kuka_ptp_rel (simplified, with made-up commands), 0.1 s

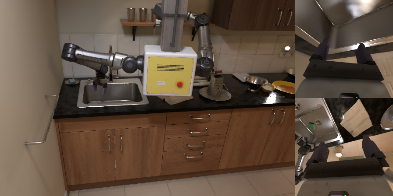R joints 127 9 -101 73 -54 97 -118, 517 10 1334, 0 0 -100, 0 -100 0, 94. L joints -13 100 -20 127 79 -70 12, 271 474 930, -20 10 -97, -46 -89 0, 75. Torso joints 375. Base. Camera -1370 204 1724, 89 -5 -46, -4 -100 5

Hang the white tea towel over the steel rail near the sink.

R: PTP_REL {A1 -0.03, A2 -0.14, A3 0.04, A4 -0.09, A5 0.05, A6 -0.07, A7 0.07}
L: PTP_REL {A1 0.23, A2 0.57, A3 -0.54, A4 -0.12, A5 0.24, A6 0.56, A7 -0.21}
SET_base({forward 3.9, left -23.3, turn_left -0.96})
